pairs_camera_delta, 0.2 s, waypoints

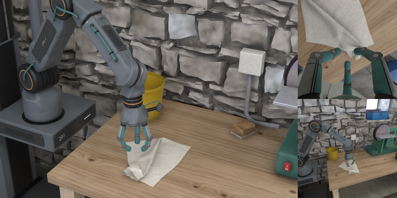R -41 150 1570, 5 89 45, -8 45 -89, 38, tips 0 -27 147, 24 14 147, -23 14 147. Camera 969, 0 -88 -48

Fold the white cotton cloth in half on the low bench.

position x=-26 y=-35 z=+62 rotation rx=-2.4 ry=-0.3 rz=-4.6 grip=+1 thumb thumb_x=+0 thumb_y=+1 thumb_z=+0 index index_x=+0 index_y=+0 index_z=+0 middle middle_x=+0 middle_y=+0 middle_z=+0
